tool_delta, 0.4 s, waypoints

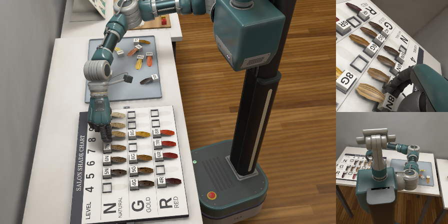R -218 1018 863, -2 100 -1, 9 -1 -100, 23, tips 15 28 124, 23 66 125, 7 66 125, -10 43 56, -22 42 51. Base. Camera 1070, 0 73 69, 100 0 0

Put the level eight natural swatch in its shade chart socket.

R500500512500500500485t500507498i500496499m499496498r500499500l500500500 B500500500
